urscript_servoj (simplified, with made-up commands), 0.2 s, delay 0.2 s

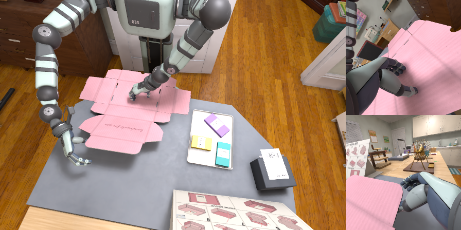R joints 86 25 65 51 -6 -23 -21, 708 -68 89, 1 84 -54, 99 6 12, 50, tips 12 7 104, 18 70 106, 3 71 105, -10 71 102. L joints 125 15 25 122 -7 1 -79, 380 29 15, -1 0 -100, -17 99 0, 53, tips 13 -6 105, 18 -73 105, 3 -70 105, -10 -73 102. Torso joints 744. Base. Camera 856 226 765, -47 -3 -88, -16 99 5
right: servoj([1.4987, 0.4439, 1.1412, 0.8960, -0.1036, -0.4030, -0.3722])
right: rq_move(95)
right: set_thumb([0.012, 0.007, 0.104])
right: set_index([0.018, 0.070, 0.106])
right: set_middle([0.003, 0.071, 0.105])
right: set_ring([-0.010, 0.071, 0.102])
left: servoj([2.1773, 0.2656, 0.4395, 2.1370, -0.1296, 0.0147, -1.3725])
left: rq_move(89)
left: set_thumb([0.013, -0.006, 0.105])
left: set_index([0.018, -0.073, 0.105])
left: set_middle([0.003, -0.070, 0.105])
left: set_ring([-0.010, -0.073, 0.102])
set_torso([0.744])
set_base([0.000, 0.000, 0.0000])

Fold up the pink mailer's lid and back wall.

right: servoj([1.7598, 0.5803, 1.1390, 1.1640, 0.0833, -0.5821, -0.3612])
right: set_thumb([0.014, 0.007, 0.104])
right: set_middle([0.003, 0.071, 0.106])
left: servoj([2.1464, 0.2754, 0.4410, 2.1252, -0.1262, 0.0161, -1.3953])
left: rq_move(91)
left: set_thumb([0.010, -0.011, 0.104])
left: set_index([0.018, -0.073, 0.106])
left: set_middle([0.003, -0.079, 0.106])
set_torso([0.742])
set_base([0.000, 0.000, 0.0001])
